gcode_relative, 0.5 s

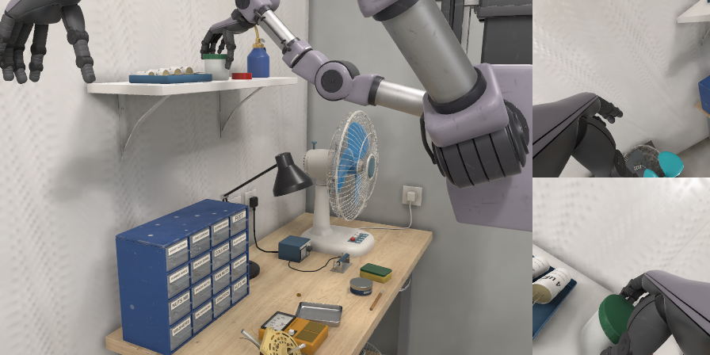R 767 -316 738, 30 -7 -95, 93 -21 30, 74, tips 15 2 124, 24 91 126, 5 91 125, -15 91 122, -37 90 109. L 592 425 714, 0 0 -100, -100 0 0, 96, tips 15 12 123, 26 -105 124, 5 -106 125, -16 -106 122, -40 -102 103. Base. Camera 21 949 729, 41 -88 -23, -91 -42 0

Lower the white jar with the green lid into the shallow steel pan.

T1 G91 G1 X-0.3 Y0.1 Z-1.0 A0.0 B0.0 C0.0 S54.8
T1 M100 (thumb) 0.8 18.8 -1.3
T1 M100 (index) -0.7 -7.2 -0.2
T1 M100 (middle) 0.0 -1.2 -0.7
T1 M100 (ring) 0.0 -1.4 0.0
T1 M100 (little) 0.5 -3.1 -0.1
